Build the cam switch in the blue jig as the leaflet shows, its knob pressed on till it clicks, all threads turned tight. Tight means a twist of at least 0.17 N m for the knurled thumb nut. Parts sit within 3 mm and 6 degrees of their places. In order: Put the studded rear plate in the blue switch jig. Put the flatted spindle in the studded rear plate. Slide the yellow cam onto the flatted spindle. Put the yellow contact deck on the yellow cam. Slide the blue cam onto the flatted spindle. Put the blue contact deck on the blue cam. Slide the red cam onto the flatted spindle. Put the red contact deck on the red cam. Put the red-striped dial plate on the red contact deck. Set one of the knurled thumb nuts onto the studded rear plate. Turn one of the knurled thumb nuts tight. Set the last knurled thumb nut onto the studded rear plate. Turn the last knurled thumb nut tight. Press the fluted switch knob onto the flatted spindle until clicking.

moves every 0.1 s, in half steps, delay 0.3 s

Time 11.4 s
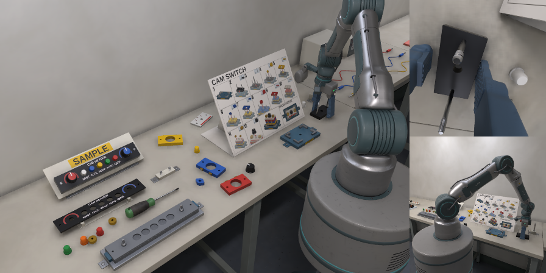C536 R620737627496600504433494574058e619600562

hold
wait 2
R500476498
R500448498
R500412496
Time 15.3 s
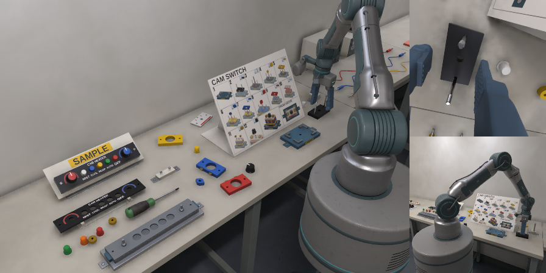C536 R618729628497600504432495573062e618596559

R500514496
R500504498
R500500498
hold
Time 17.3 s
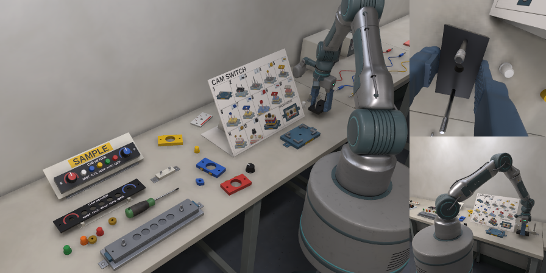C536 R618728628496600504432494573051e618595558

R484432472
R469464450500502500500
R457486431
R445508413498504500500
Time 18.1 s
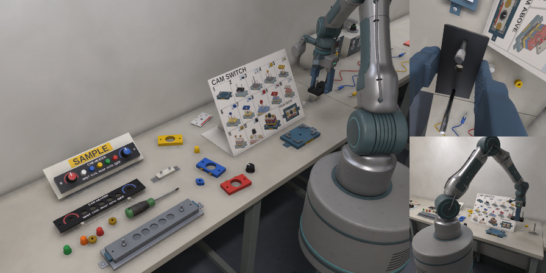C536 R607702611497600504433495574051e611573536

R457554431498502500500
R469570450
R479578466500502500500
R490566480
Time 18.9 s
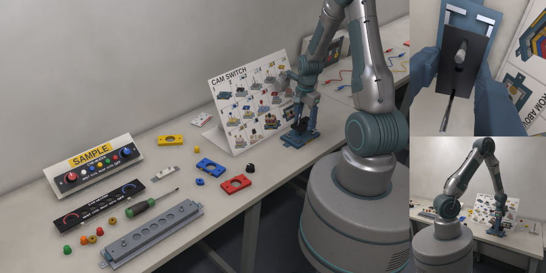C536 R591726586498600504436496577051e602577539

R496496494
R492498492
R492500490
R492500490
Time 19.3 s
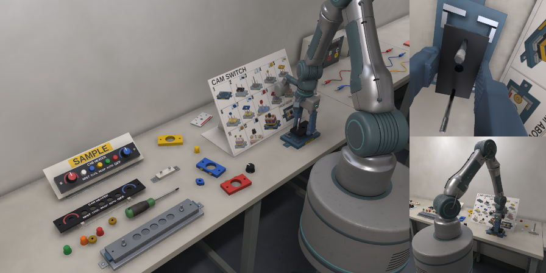C536 R591729586497600504436495577051e602579541

R494502492
R498504496
R500506498500502502500
R500506498
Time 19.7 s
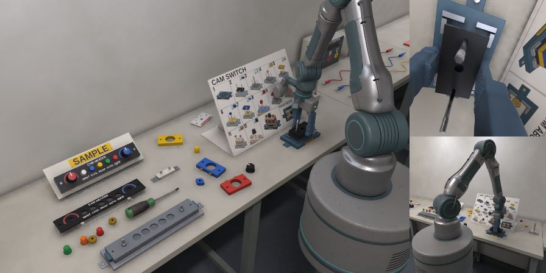C536 R590729584497600504436495577051e601578541

R500506498500500500500
R500508496
R500506498
R500504498
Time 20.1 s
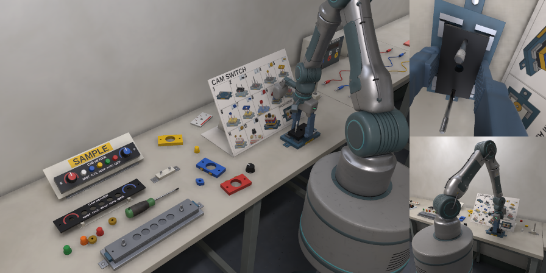C536 R590731584497600504437495577051e600580543

hold
hold
hold
hold
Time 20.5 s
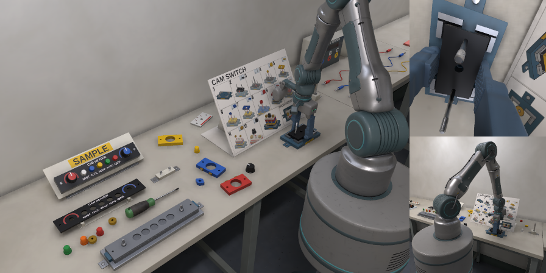C536 R590733584497600504436495577051e600581544

R498498498500500500510
R498498500500500500509
hold
hold
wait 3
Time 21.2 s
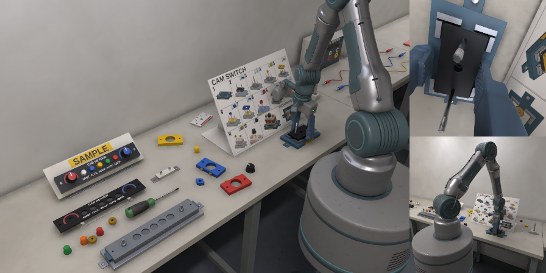C536 R589733584497600504436495577060e600581544

R500476498
R502454500
R516442508
R536446519
R563456537
R585468553498500498500
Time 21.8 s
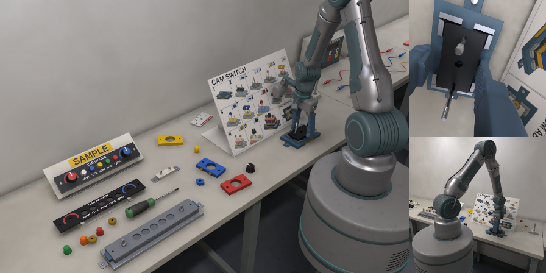C536 R590728584497600504436495577060e601578541

R601476561
R605478562
R607478562500500498500
R603478564498500496500
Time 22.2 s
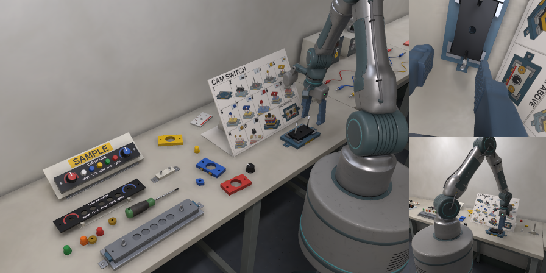C536 R604718594497600503436496577060e612575539

R587480565
R565482567
R539482579
R515482594500502496500
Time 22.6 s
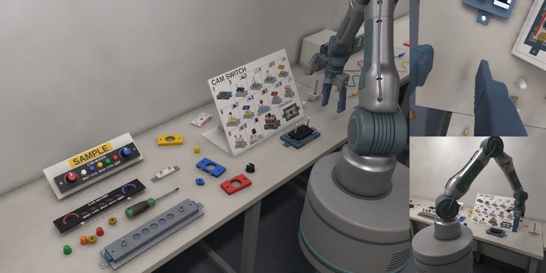C536 R624715607497600502436497577060e620578542

R490484606
R470484612500500498500
R460484611
R459486601502500498500
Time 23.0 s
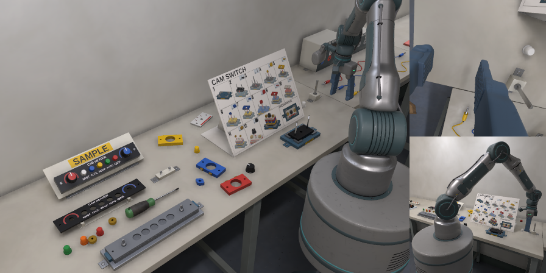C536 R634711624499600501436499577060e625586550

R467488574
R479492548502500500500
R490494522
R496496506
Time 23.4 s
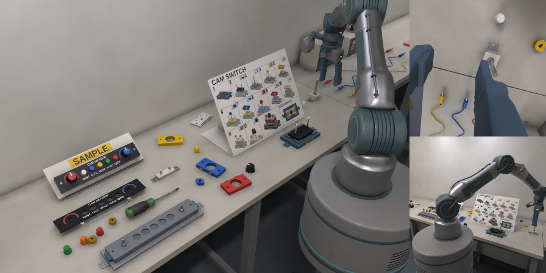C536 R627709648500600500436500577060e621601563

hold
hold
R496510500500500500461
R494522500
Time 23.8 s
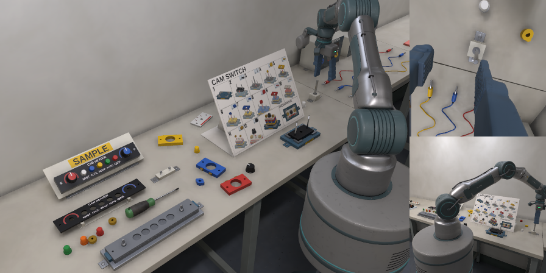C536 R624708655500600500436500577060e619607566

R494528500
R498526498
R500526496
R502526494
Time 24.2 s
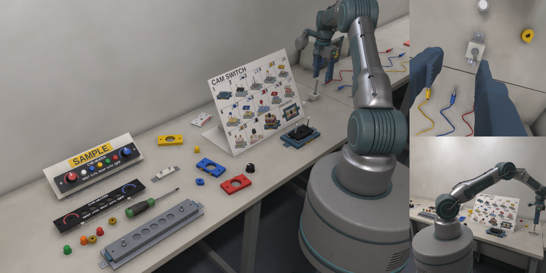C536 R623711655500600500436500577037e619609567

R500524496
R500524496
R500520496
R500512496
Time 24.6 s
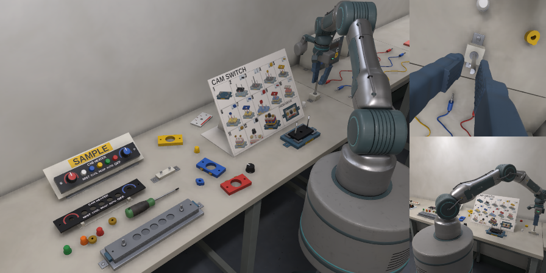C536 R623717655500600500436500577021e619611569

R500502496
R500498496
hold
hold
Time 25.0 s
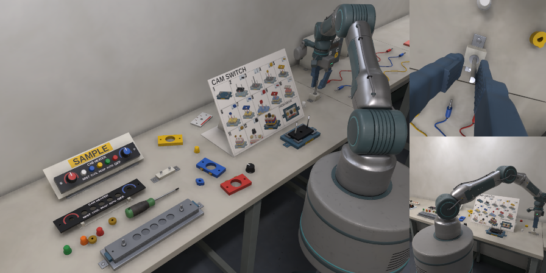C536 R623722655500600500436500577021e619613570

R500496496500498500479
hold
hold
hold
hold
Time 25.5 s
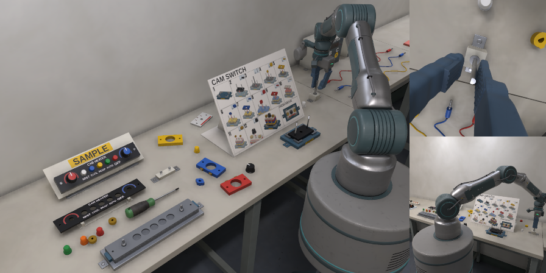C536 R623722655500600500436500577018e619613570

hold
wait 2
R500484498
R500470496
R500452496
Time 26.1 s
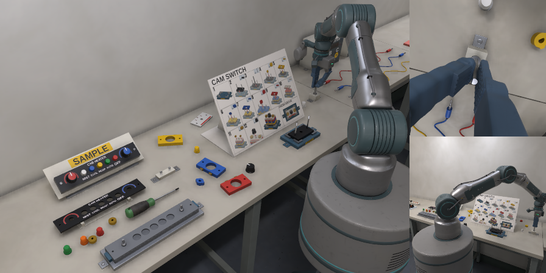C536 R623722655500600500436500577006e619613570

R500442496
R502426490
R502422478
R505438458
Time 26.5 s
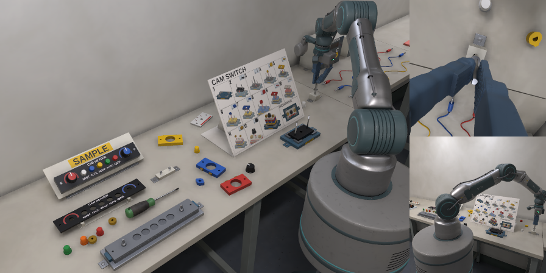C536 R623714654500600500436500577006e619609567

R507466438
R507492412
R500508392500502500500
R484514380
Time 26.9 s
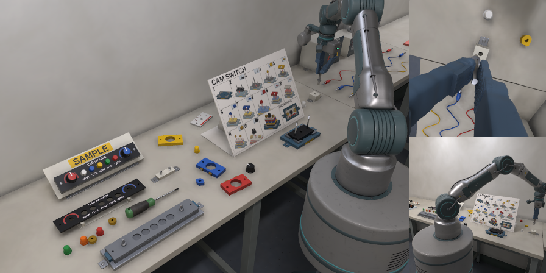C536 R624702649500600500436500577006e619600562

R470512378500500500500
R460512379
R458512379
R456512381
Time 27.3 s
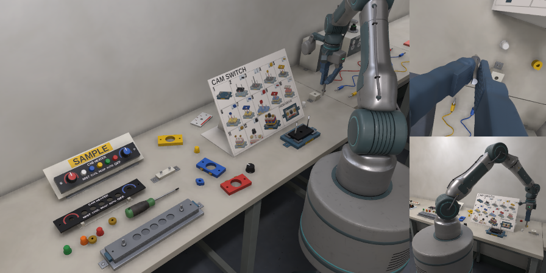C536 R622704623500600502436499577006e618581546

R456512381
R456512381
R456512385
R455512403
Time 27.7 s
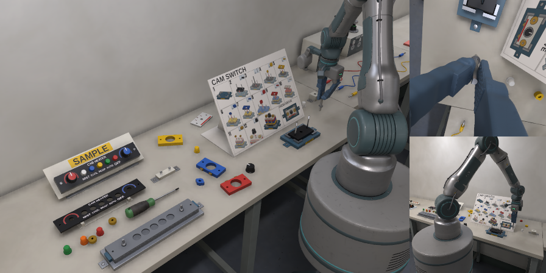C536 R614707600500600502436499577006e615573536

R453512427
R447512463
R444510497
R452508519
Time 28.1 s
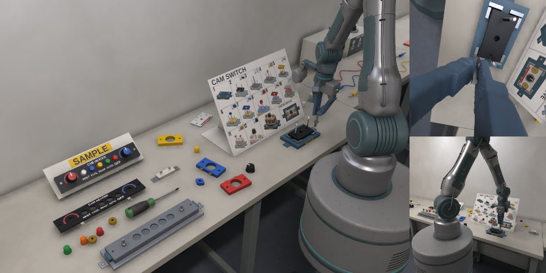C536 R604711576500600501436499577006e609566524

R466506525
R482502516502500502500
hold
hold
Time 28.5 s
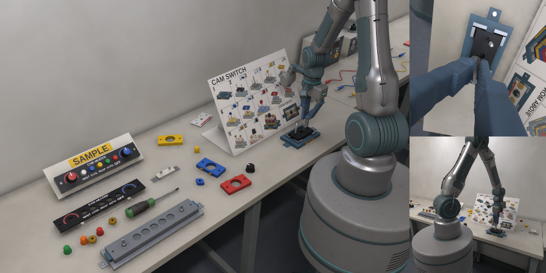C536 R594713578500600500436500577006e604568527

hold
hold
R500502498
R500504498
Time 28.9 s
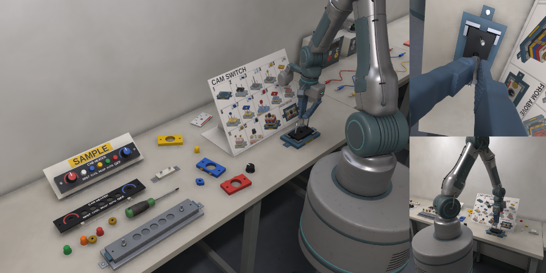C536 R593713579500600501436499577006e604569527

R500506498
R500504498
R500506498
R500506498
R500508498
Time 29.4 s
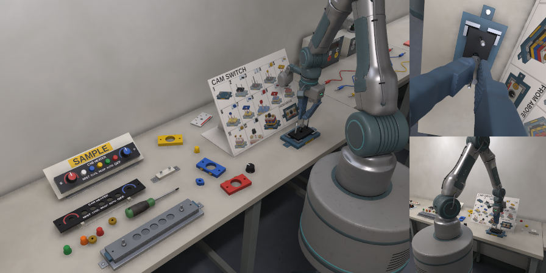C536 R593714579500600501436499577006e604569528

R500508498
R500508498
R500506498
R500506498
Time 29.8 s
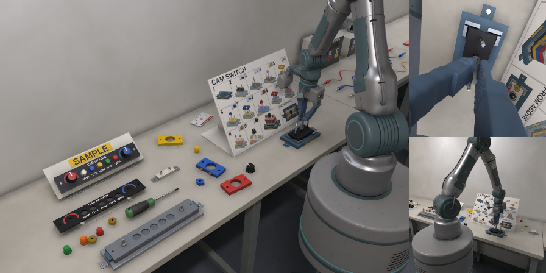C536 R593716580500600501436499577006e604570530

R500506498
R500506498
R500508498
R500508498
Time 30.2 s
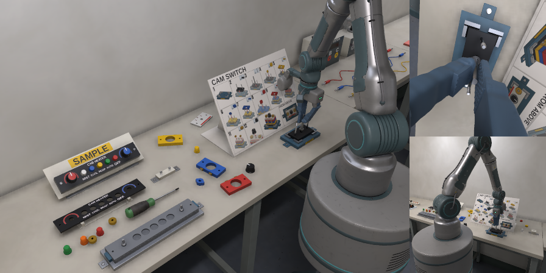C536 R593718579500600501436499577006e603571532

R500506498
R500502498
hold
hold
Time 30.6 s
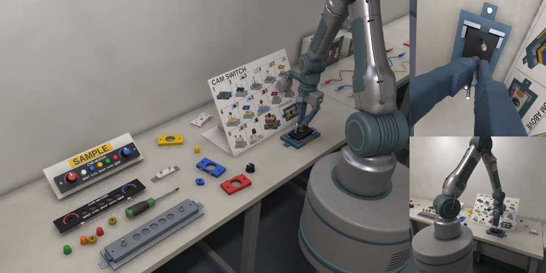C536 R593721580500600501436499577006e603572533

R498496500500500500510
hold
hold
R498498498
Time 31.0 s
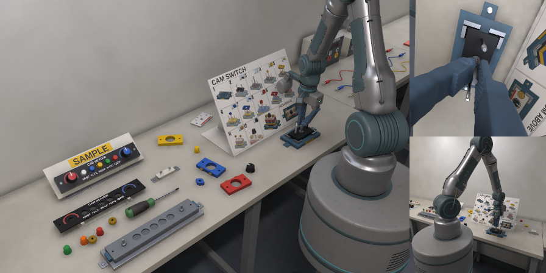C536 R593721580500600501436499577006e603573534

hold
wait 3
R500476498500500500523
R502452498
R504436500
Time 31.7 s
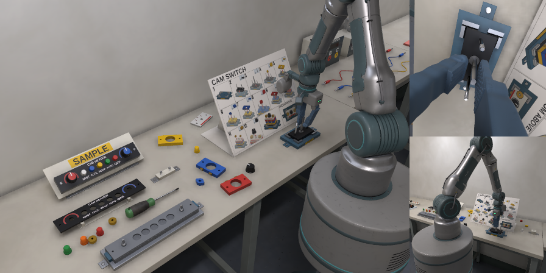C536 R593721580500600501436499577016e603573534

R506436508500502500500
R516452530500506500500
R533474552500514500500
R549500575500522500500
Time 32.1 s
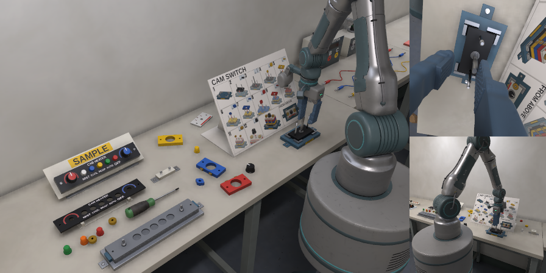C536 R593711580500600501436499577039e605567525

R559514593502528500500
R564520603504532500500
R564518603504536500500
R564518603504538500500
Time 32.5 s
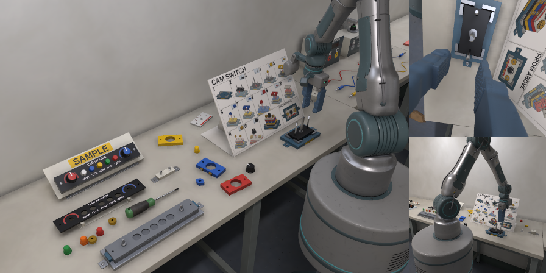C536 R599707591499600501444499583039e608569529

R564520603506538500500
R564520603506538500500
R559518599506538500500
R543518593506532500500
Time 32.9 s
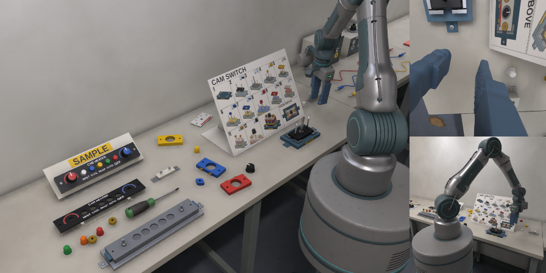C536 R613712613499600502467498594039e614579544

R523516586506528498500
R491516582504524498500
R461516581504524498500
R431516577504522498500
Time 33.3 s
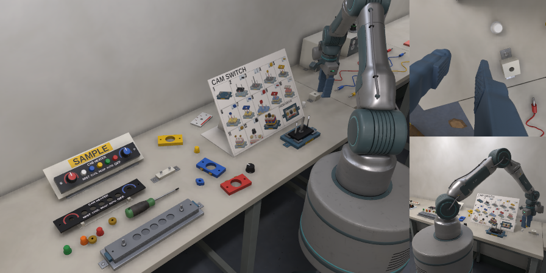C536 R626717637499600505496495600039e620596559

R411516573504520500500
R403514567504512500500
R407514559
R427508543
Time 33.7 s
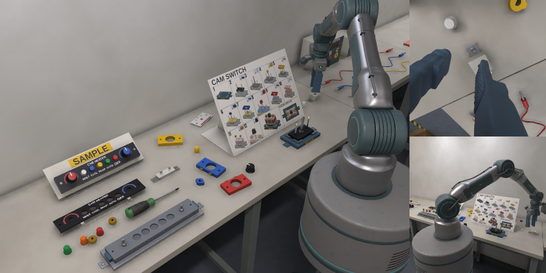C536 R618720653501600506511494599039e616607566

R452504527
R478500512
hold
hold
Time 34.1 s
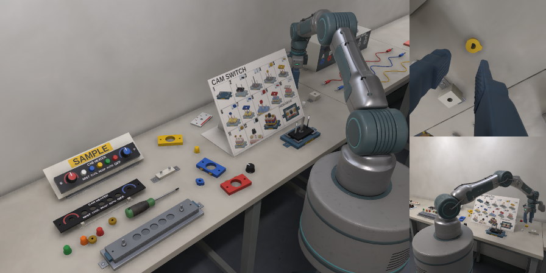C536 R600724666502600507517493598039e606622573

hold
R498510496500498500500
R494526496
R494536496502496500500
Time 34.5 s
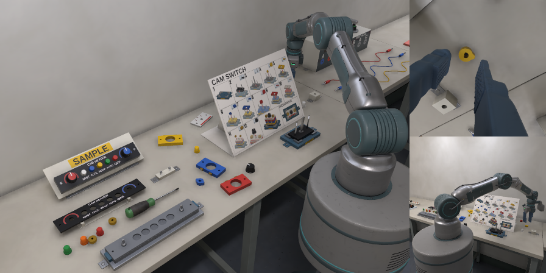C536 R597724668502600507517493598039e605625574

R496536496
R498532496
R500526496
R500518496
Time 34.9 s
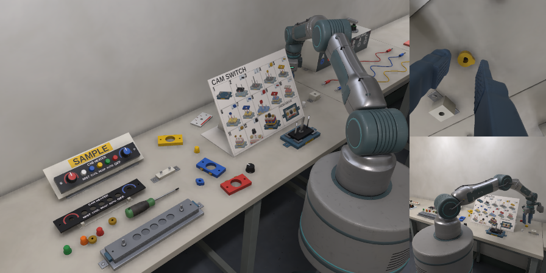C536 R596731668502600508514492599039e604628575

R500512496
hold
hold
R500498498500500500480
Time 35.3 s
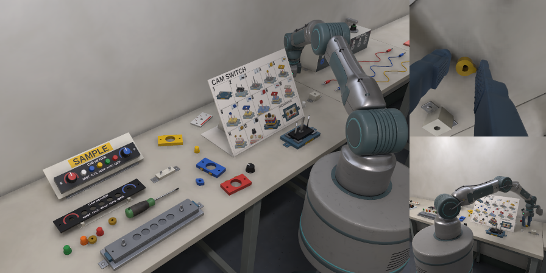C536 R596736667502600508514492599039e604631576

hold
hold
hold
hold
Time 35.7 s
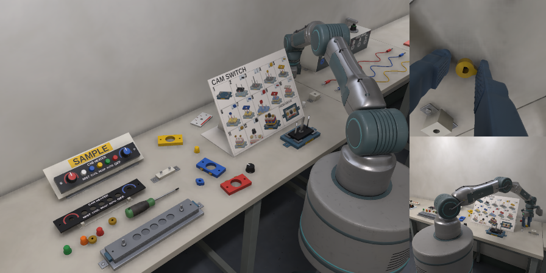C536 R596737667501600508514492599039e604632576

hold
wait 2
R502478496
R506456492
R524440480500496500500
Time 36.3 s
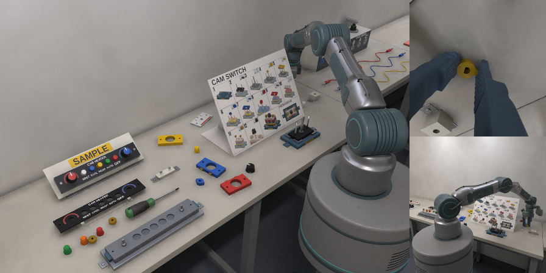C536 R596737667501600508514492599027e604632576

R543442465500492500500
R569452451500486500500
R587466439500480500500
R593476433500476500500
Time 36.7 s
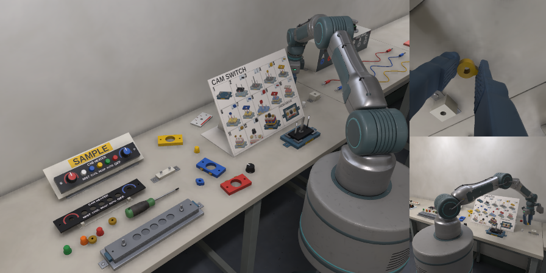C536 R600728665501600508512492599027e606625574

R585480433500474500500
R561482429500476500500
R535480423498478500500
R503476412498476498500
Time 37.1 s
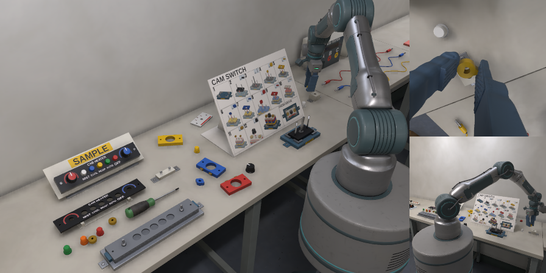C536 R620721651499600510494490599027e618604565

R479474400500472498500
R456474395500470500500
R442474393500468500500
R434476393498468500500
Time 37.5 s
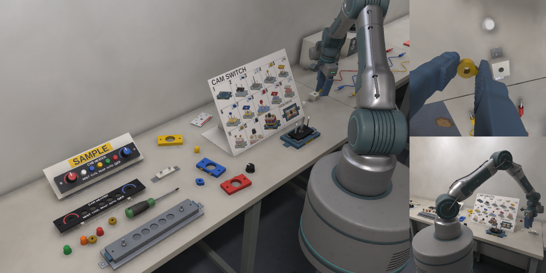C536 R623718635498600510479490597027e620594557

R432476393498468502500
R432476395498470502500
R434476395500472502500
R439480401500476500500
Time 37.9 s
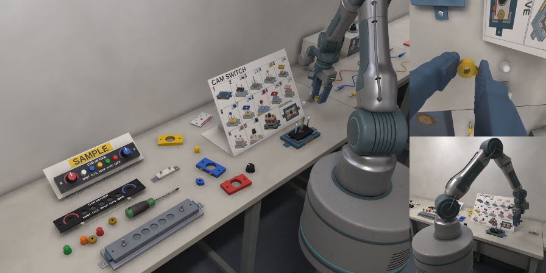C536 R610712610496599510454489588027e613576540

R445486413498482502500
R459496437498488502500
R473506462
R488506484498498500500
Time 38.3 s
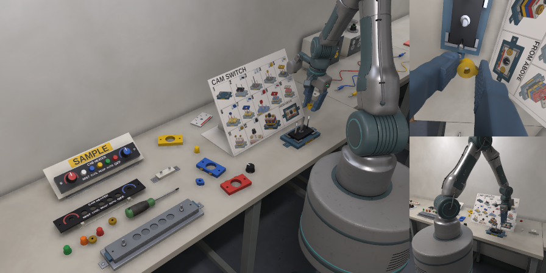C536 R598709591495599510440489579027e609569529

R496502494
hold
hold
R496498494
